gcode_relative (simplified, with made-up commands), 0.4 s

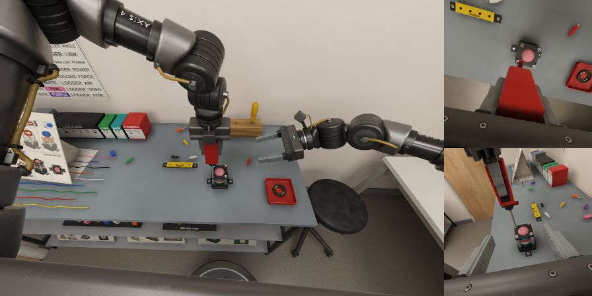R 497 -97 1088, -4 92 -38, 100 5 0, 78. L 466 64 1103, -1 1 -100, 6 -100 -1, 42. Base. Camera 127 6 1520, 64 5 -76, 7 -100 0

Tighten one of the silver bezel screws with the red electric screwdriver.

T2 G91 G1 X-0.9 Y0.9 Z-8.5 A-0.5 B0.0 C-0.7 S32.0
